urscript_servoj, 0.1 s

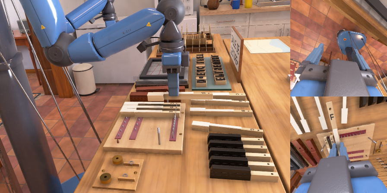R joints 14 4 107 0 -111 6, 442 -307 990, 1 0 -100, -35 -94 -1, 12. L joints 21 -17 131 0 -114 -21, 300 300 1010, 0 0 -100, 0 -100 0, 94. Torso joints 830. Base. Camera 267 -950 1294, 12 89 -43, 98 -17 -9
servoj([0.2492, 0.0704, 1.8650, 0.0062, -1.9310, 0.1111]) # right
rq_move(222) # right
servoj([0.3679, -0.2931, 2.2882, 0.0026, -1.9947, -0.3692]) # left
rq_move(0) # left
set_torso([0.830])
set_base([0.000, 0.000, 0.0000])

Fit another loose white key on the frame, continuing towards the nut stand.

servoj([0.2501, -0.0677, 2.0123, -0.0002, -1.9511, 0.1080]) # right
rq_move(233) # right
